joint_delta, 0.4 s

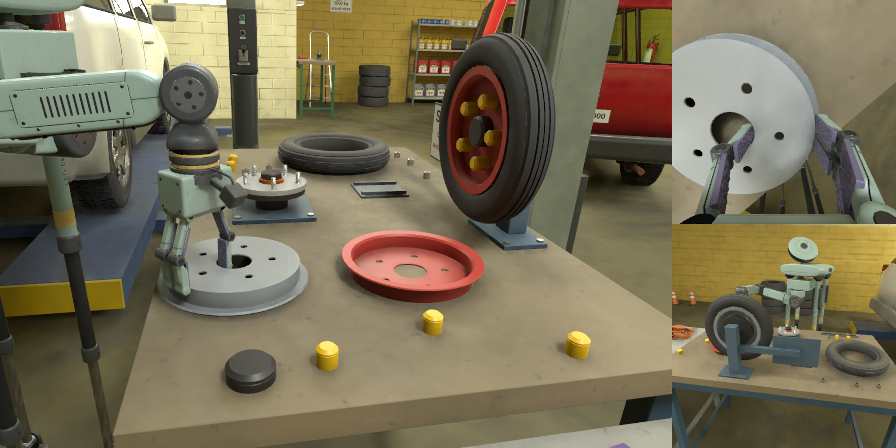R joints 88 100 -81 106 -78 96 47, 620 -270 41, -1 0 -100, -47 -88 1, 74. Torso joints 618. Base. Camera 885 -872 357, -12 93 -35, 99 14 3

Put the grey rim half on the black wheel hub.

R492551553469560541526488 B500500500
